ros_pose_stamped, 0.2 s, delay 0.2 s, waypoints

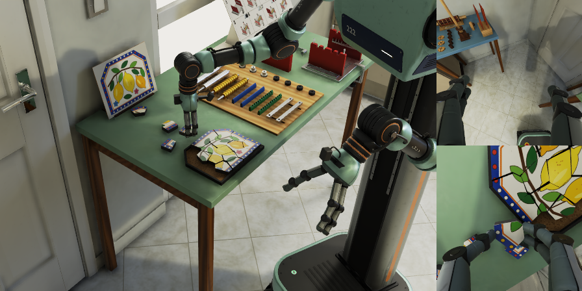R 447 -410 62, 0 0 -100, 27 96 0, 43, tips 0 -30 145, 12 29 146, -12 31 147. L 470 249 299, 71 1 -70, -6 -100 -8, 126, tips 0 75 145, 12 -74 147, -12 -74 147. Base. Camera 1039 883 1130, -37 -68 -63, -88 47 2
right_pose: {position: {x: 0.4466, y: -0.4099, z: 0.0625}, orientation: {x: 0.135, y: 0.991, z: 0.001, w: 0.002}}
right_gripper: {position: 0.0430}
right_thumb: {thumb_x: 0.0000, thumb_y: -0.0301, thumb_z: 0.1454}
right_index: {index_x: 0.0115, index_y: 0.0288, index_z: 0.1463}
right_middle: {middle_x: -0.0115, middle_y: 0.0312, middle_z: 0.1466}
left_pose: {position: {x: 0.4704, y: 0.2491, z: 0.2986}, orientation: {x: -0.921, y: 0.044, z: -0.386, w: 0.023}}
left_gripper: {position: 0.1261}
left_thumb: {thumb_x: 0.0000, thumb_y: 0.0751, thumb_z: 0.1454}
left_index: {index_x: 0.0115, index_y: -0.0741, index_z: 0.1465}
left_middle: {middle_x: -0.0115, middle_y: -0.0741, middle_z: 0.1465}
base: {forward: 0.0000, left: 0.0000, turn_left: 0.000}

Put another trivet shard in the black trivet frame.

right_pose: {position: {x: 0.4643, y: -0.3679, z: 0.0627}, orientation: {x: -0.179, y: 0.984, z: 0.002, w: 0.000}}
right_gripper: {position: 0.0282}
right_thumb: {thumb_x: 0.0000, thumb_y: -0.0189, thumb_z: 0.1427}
right_index: {index_x: 0.0115, index_y: 0.0215, index_z: 0.1447}
right_middle: {middle_x: -0.0115, middle_y: 0.0223, middle_z: 0.1451}
left_pose: {position: {x: 0.4706, y: 0.2490, z: 0.2985}, orientation: {x: -0.922, y: 0.046, z: -0.384, w: 0.020}}
base: {forward: 0.0007, left: -0.0002, turn_left: 0.000}
